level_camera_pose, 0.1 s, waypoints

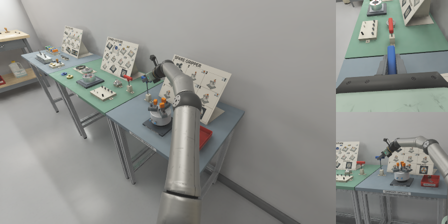R -141 450 914, -63 57 52, 64 0 77, 17. Camera 606, 0 61 79, 100 0 0
R465612478437557552564500577017

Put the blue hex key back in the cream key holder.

R465613479438558553564500577008
